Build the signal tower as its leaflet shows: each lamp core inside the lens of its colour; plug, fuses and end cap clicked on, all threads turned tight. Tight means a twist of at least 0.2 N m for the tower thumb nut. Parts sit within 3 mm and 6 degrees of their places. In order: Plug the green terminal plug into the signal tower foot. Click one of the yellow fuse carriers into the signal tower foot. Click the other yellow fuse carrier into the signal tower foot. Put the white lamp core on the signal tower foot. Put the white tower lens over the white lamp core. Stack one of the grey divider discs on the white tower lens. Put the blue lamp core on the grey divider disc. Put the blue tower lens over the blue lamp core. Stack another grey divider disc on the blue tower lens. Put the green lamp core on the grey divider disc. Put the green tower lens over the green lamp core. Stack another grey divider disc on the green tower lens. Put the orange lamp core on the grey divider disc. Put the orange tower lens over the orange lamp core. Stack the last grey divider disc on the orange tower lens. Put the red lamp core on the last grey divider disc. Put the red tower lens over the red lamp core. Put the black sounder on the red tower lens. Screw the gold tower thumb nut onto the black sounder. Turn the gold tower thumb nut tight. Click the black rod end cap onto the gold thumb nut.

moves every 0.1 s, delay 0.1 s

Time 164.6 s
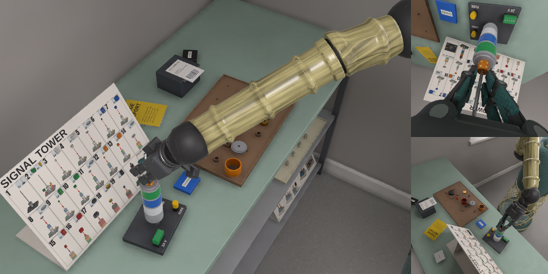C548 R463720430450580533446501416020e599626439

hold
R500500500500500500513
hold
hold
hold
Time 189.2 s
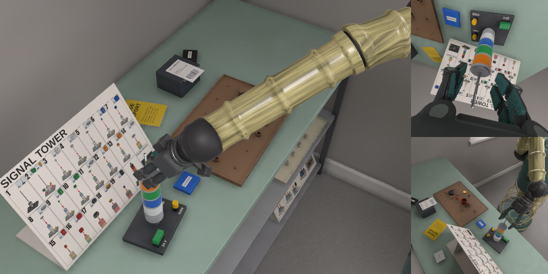C548 R473712425449579534446502416061e608618437

R522498503500496499497
R523505517499494500500
R526511528499492500497
R529515536500490500500e524491537
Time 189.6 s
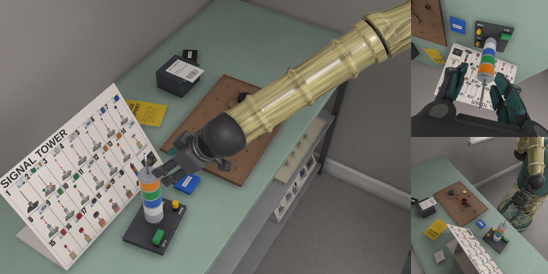C548 R483714431446579529454501411056e617613443

R530517539500489500500e525494543
R529518542500489499500e524497546
R526517543499488499495e523501549
R523517545499488500500e522506552
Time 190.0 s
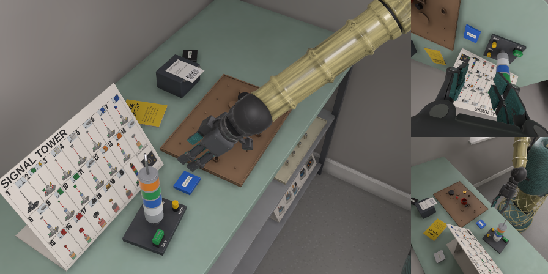C548 R496721449442579519470501405051e628612463

R521518546500489500500e521511555
R519518547500489500497
R516518548500489499495
R515517549500488500500e523530567
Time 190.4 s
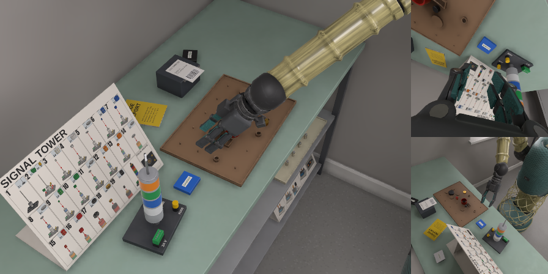C548 R504729469440580509487501401046e637618487

R515518549500488500497e526537570
R515517549500489500500e528542568
R514517549500489500500e531547566
R515517549500489500500e532552562
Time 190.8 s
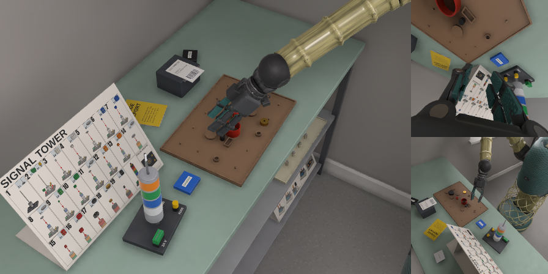C548 R511737490440580498505501400043e649636517

R515517549500489500495
R515517549499489500500
R515518548500489500500
R515518549500488500500e529555536
